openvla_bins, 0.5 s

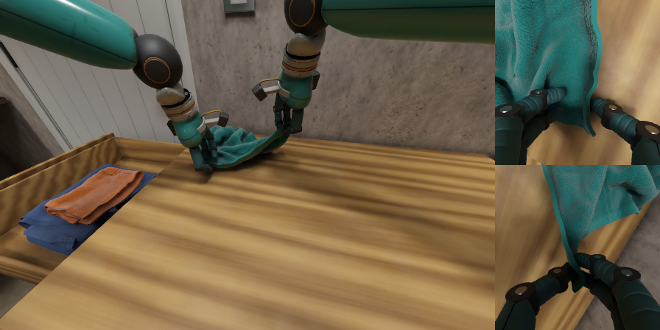R 96 -92 416, 5 52 85, -29 -81 51, 0, tips 0 -8 145, 12 4 147, -12 3 147. L -101 -10 433, 16 62 77, 3 77 -63, 28, tips 0 24 145, 12 -22 146, -12 -21 147. Base. Head 6 34. Camera 1060, 0 -83 -56

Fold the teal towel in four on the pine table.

128 128 128 128 128 128 0 128 128 128 128 128 128 128 128 128 128 128 128 128 128 128 24 128 123 128 128 134 128 128 134 128 128 128 128 128 128
